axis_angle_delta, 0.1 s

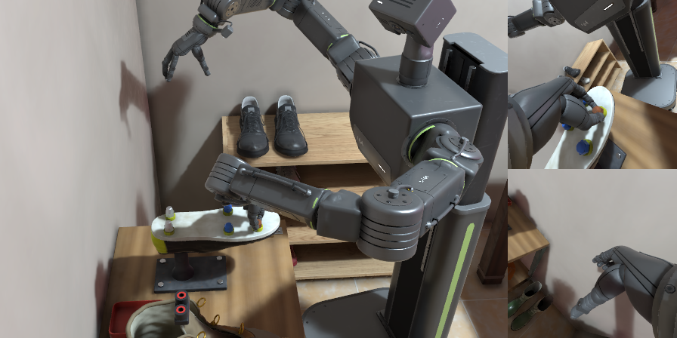R 493 -316 308, 0 0 -100, 100 0 0, 81, tips 13 -10 103, 18 89 104, 3 90 105, -11 90 102, -24 88 86. L 439 117 176, 0 0 -100, 64 77 0, 4, tips 16 -27 104, 14 -50 104, 6 -37 57, -8 -34 52, -18 -33 46. Base. Camera 692 971 963, -22 -77 -59, -96 28 0

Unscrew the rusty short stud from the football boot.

right position: 0.0 0.0 0.0
left position: 0.0 0.2 -0.1; rotation: 0.01 0.01 1.00 10.5; gripper: 0.0; thumb: 0.8 -2.7 -1.2; index: 0.5 2.5 -1.3; middle: 0.0 0.0 0.0; ring: 0.0 0.0 0.1; little: 0.1 -0.1 0.0
base: 0.0 0.0 0.0
